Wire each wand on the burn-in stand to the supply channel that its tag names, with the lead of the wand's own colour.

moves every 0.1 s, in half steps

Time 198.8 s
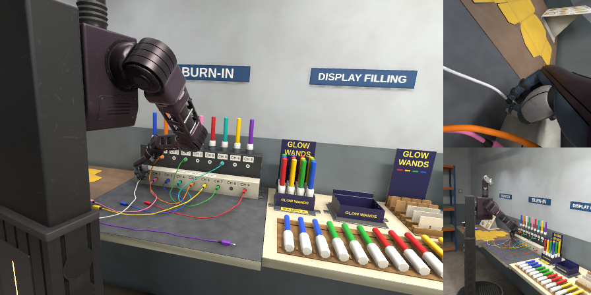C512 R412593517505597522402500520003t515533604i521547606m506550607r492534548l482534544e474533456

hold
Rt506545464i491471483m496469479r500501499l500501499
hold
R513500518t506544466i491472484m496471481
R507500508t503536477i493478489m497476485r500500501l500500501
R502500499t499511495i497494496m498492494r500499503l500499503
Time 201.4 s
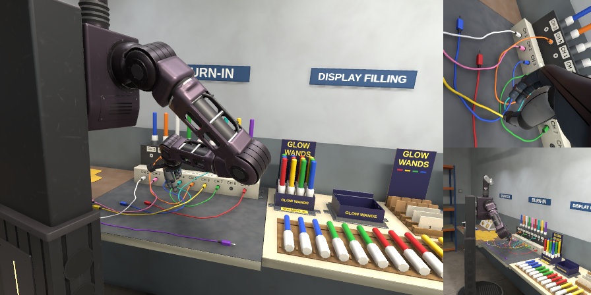C512 R460580457521597514459496591019t513523605i520555605m505555605r492534556l482532550e515533390

R576516427502530499500e527436411
R576516427502530499500e524430422
R577518426502530499500
R576518427501530502500
R577516426501530502500
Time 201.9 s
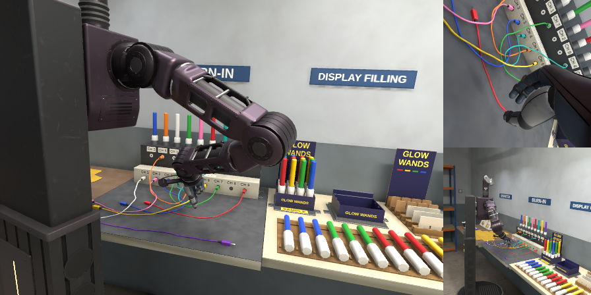C512 R479584439523597510482494598019t513523605i520555605m505555605r492534556l482532550e522515370

R580516426500532500500
R578516427500532500500
R577518428502530499500
R571516434502528499500
R561512442501524502500
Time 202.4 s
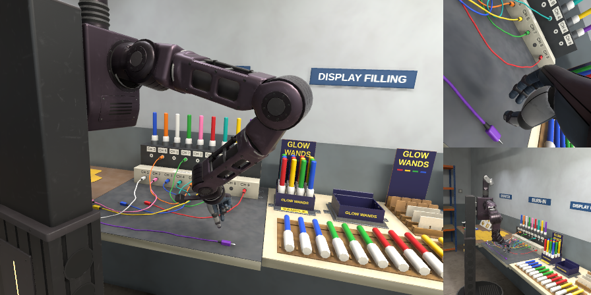C512 R500588419525597505509493599019t513523605i520555605m505555605r492534556l482532550e525498364

R542508460501518502500
R524506477500512500500
R511502491
hold
R498500501
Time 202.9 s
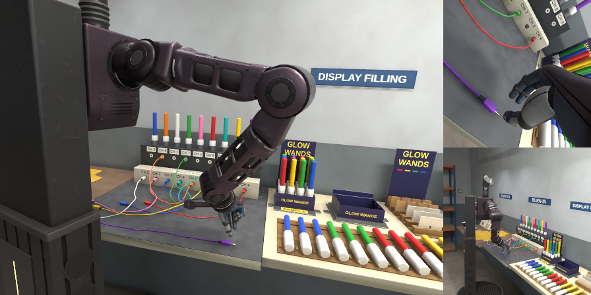C512 R509590411524597502521492597019t513523605i520555605m505555605r492534556l482532550e525494364

hold
hold
hold
R499500503
R499500505
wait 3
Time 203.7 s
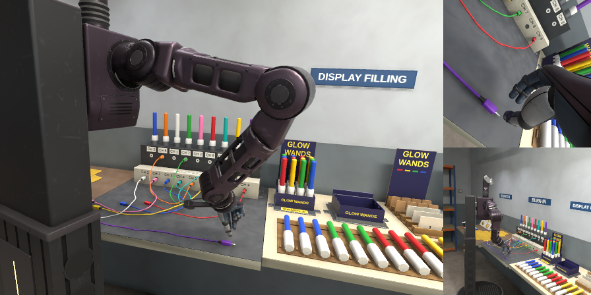C512 R508590412524597502521492597019t513523605i520555605m505555605r492534556l482532550e525495364

R492512502
R488526502499502498500
R485534502
R483534503
R488530502
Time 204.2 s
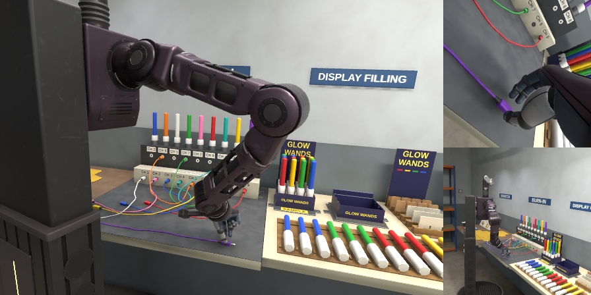C512 R506597412525597502522492597019t513523605i520555605m505555605r492534556l482532550e523502363

R492524502
R497514502
hold
hold
Rt501505500i500495500m500496500
hold
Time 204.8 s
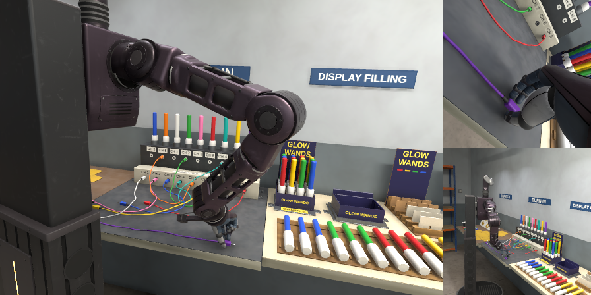C512 R505600412525597502522493597018t512524604i520554605m505554605r492534556l482532550e522506363

Ri500495500m500495500
Rt501505500i500495500m500495500
Rt501505500i500495500m500495500
Rt501501500m500497500
Rt501508497i499497498m500498498r500500499
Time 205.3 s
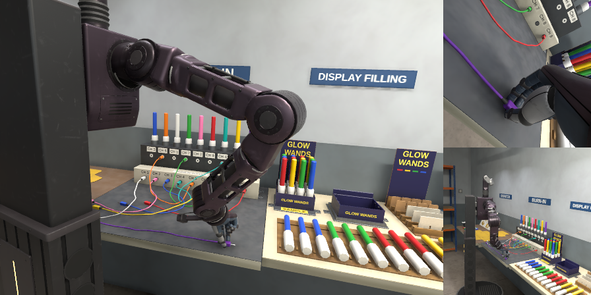C512 R505600412525597502522493597009t512527605i520548606m505549606r492534556l482532550e522505363

Rt502515495i498495498m499495497r500500497l500501498
Rt503521492i498493497m499493496l501500498
Rt503519493l501500498
Ri499491496m500492496r500500498l501501498
Rr500500498l501500498
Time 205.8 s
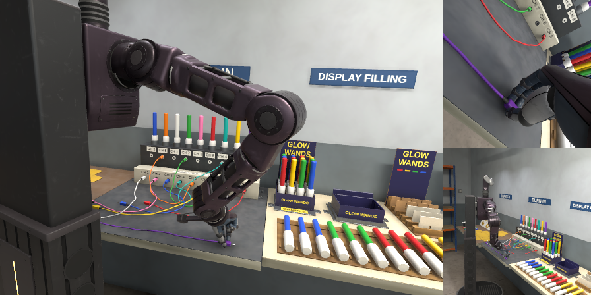C512 R505600412525597502522493597007t512529604i520548605m505549605r492534552l483533547e522506363

Rt502515495i499492497m500493497r500500498l500500498
R499496503t501512496i499494498m500495498r500500498l500500498
R499480503500494500500r500500498
R499460503499484498500i498494498r500500498l500501498
R499444510499474498500r500501498
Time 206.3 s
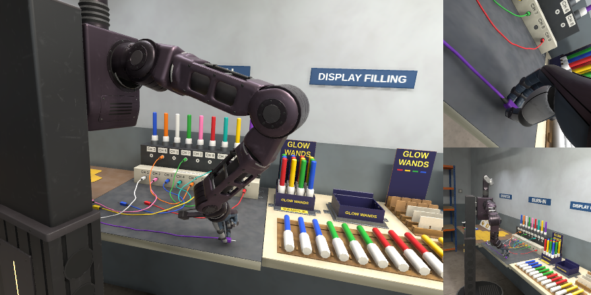C512 R505596412525597503517493598007t512529604i520548605m506549605r492534549l482534544e523501363

R500438521497466499500
R500450537497462499500t502513496i499493498m499494498l500501499
R500464553499460498500r500501499
R500476564499462498500t501512496m499494497
R501482571497462499500
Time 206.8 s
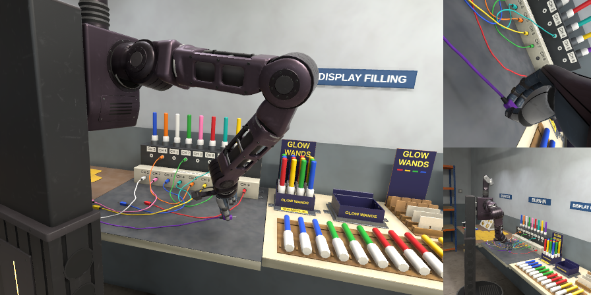C512 R505584423525596510483495598007t512528604i520548606m505549605r492535547l482535543e527489366

R501486571497462499500t501513496r499501499
R501486571497462499500t501514495
R499488563500466500500t502516495i498492497m500493497
R500488556500470500500t502517494
R499490551499474498500t502518493i498491496m500492496
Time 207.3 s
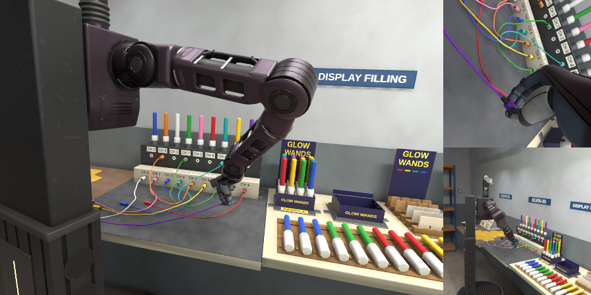C512 R506581440521597515452496588007t512529604i520548605m505549605r491536547l482535543e527494368

R499488551499474498500t502515495i499492497m499493497
R499490551497472499500t501512496i499494498m499494498
R501490555497470499500
R501488562497466499500
R499486567498462501500m500494497e511522556
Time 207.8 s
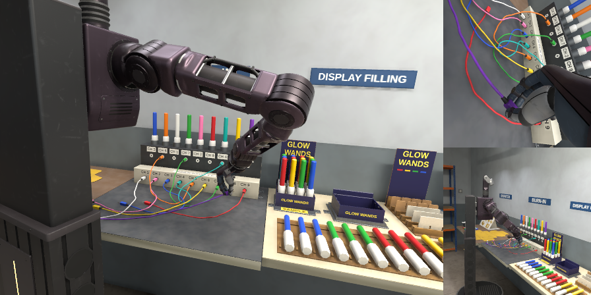C512 R506578454517597519431498573007t512529604i520549606m505549605r491536547l482535543e529500377

R497484571500460500500t501513496i499493497
R499488570499460498500t502515495i498492497m500493497
R498500565497460499500t502517494i498491497m500492497
R500518556499460498500t502518493i498491497m499492496
R503546542499462498500
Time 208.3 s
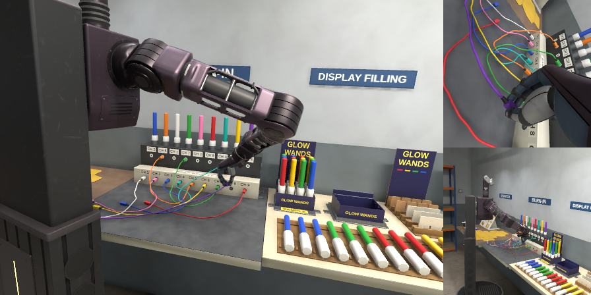C512 R506578472510597522410499543007t512529604i520548605m506548605r491536547l482535543e530508394

R506560538499464498500
R507552549499472498500
R510532561499482498500
R513516566499490498500
R513512559t501516495i499491497m500493497
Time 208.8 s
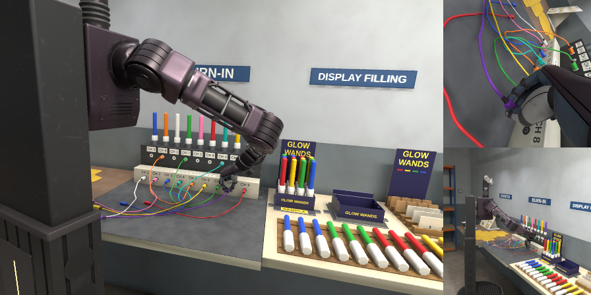C512 R509589486505597523402500522007t512529604i520548606m505548605r491536547l482535543e524519414

R508518539t501514495i499492497m500494497
R502524520t501512496i499493497m500495497
R499514505502500499500
Rm500495498
R499498498
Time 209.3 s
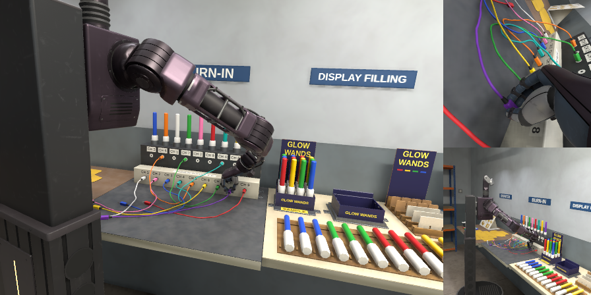C512 R510593492505597523402500521007t512528604i520548605m505549605r491536547l482535543e521522420

hold
hold
R498500504497500499500t501515495i498493497m500493497
R499498510496500500500
R502498515496500500500i498492497
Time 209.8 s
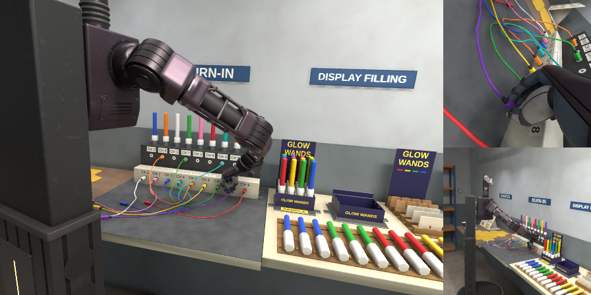C512 R510593492505597522402500521007t512529604i520548605m506549605r491536547l482535543e520522422

R503498517
R501498513
hold
Rt502517493i498491497m499492496
Rt502520492i498490496m499491495
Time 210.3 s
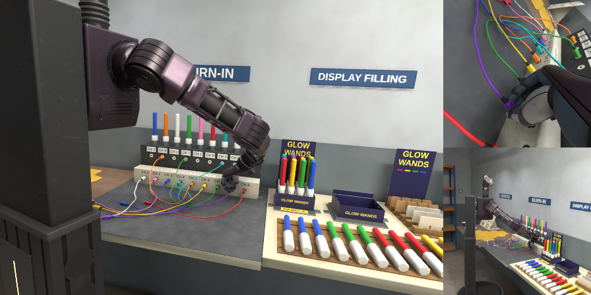C512 R511593494505598521402500521007t512529604i520548605m506549605r491536547l482535543e519522425

Rt502521491i498489496m499490495
R499498505t502523490i498487495m499488494
R502498511
R502500511
R501500509
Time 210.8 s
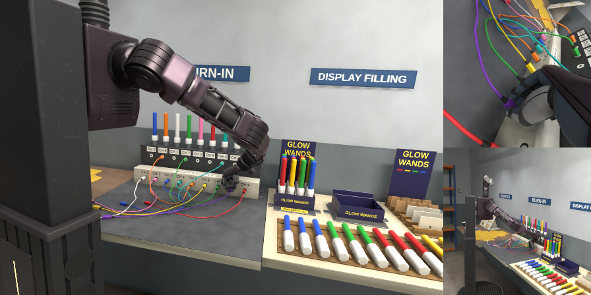C512 R511593495505598521402500521006t513529604i520548605m507549605r491536547l482535543e518522426

hold
hold
R499500503500500500500t501517494i498491497m498492497
R500500500t500505499i499497499m499497499
R499500498t500499500i500501500m500501500e504494500
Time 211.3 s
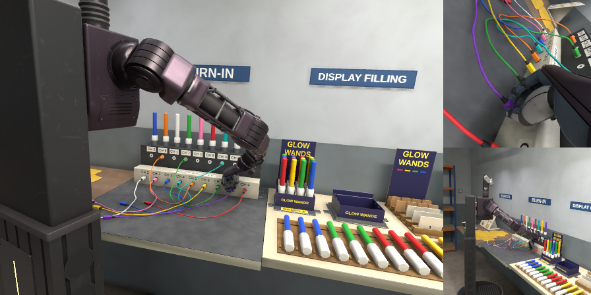C512 R511593495505598521402500521008t512528605i520549606m506549605r491536547l482535543e518522426

R498500497502500499500t500497500i500503500m501503500
R498502492t500496500i500505500m501505500
R495504487503500498500
R494502490t500498500
Ri500502500m499501500r500500503l500499503
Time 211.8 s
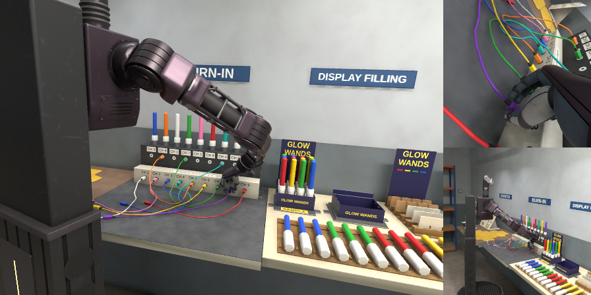C512 R511593494506597523402501521017t512524605i520554606m507554605r491536547l482535543e520522423

Ri500501500r500499503
R497500499t500506500i500494500m498495500r500498508l501498507
Rm499495500
Ri500493500m499495500
Rt500501500i499493500m500497500l500500501
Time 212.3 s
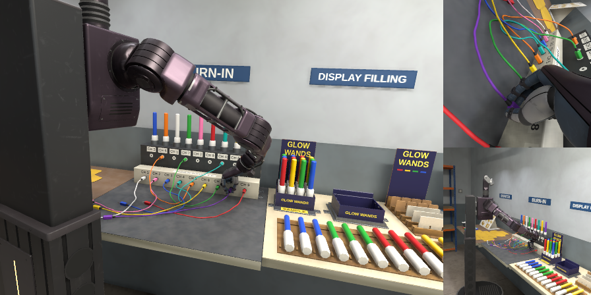C512 R511594493506597523402501521009t512528605i521549606m505550606r491534555l482533550e520522423

Rt502519493i498490496m499491496r500500499l500500499
Rt506537479i496482490m499483490r500500498l500500498
Rt509547463i494476484m498477484r500500497l501500498
Rt509544465l501500498
R502498503t509543466i496473484m499475483r500500498l501501498
